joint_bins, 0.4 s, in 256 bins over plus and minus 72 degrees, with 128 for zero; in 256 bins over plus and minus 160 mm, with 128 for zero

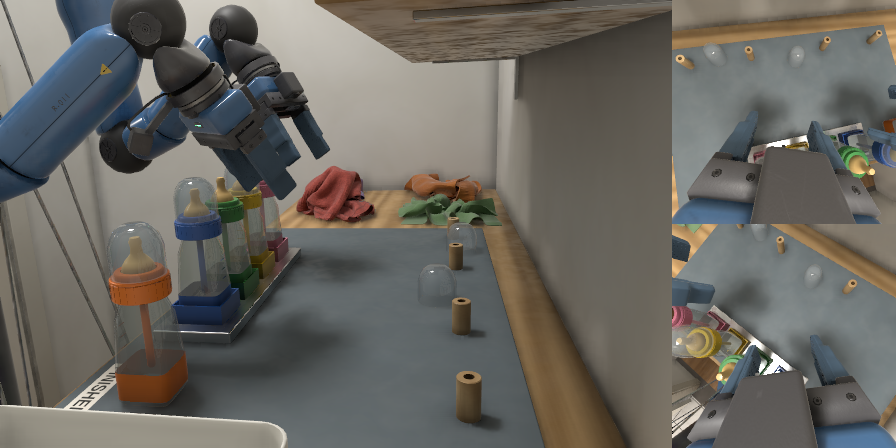R joints -6 2 126 21 -101 -31, 487 -94 192, 38 40 -83, 72 -69 0, 72. L joints -17 3 129 2 -99 -3, 499 80 208, 51 -20 -84, -36 -93 0, 72. Torso joints 708. Base. Camera 700 -764 306, -18 95 -24, 98 17 -5

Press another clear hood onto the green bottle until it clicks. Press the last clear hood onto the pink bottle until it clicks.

123 147 90 124 144 125 197 142 140 99 129 142 126 195 128 128 128 128
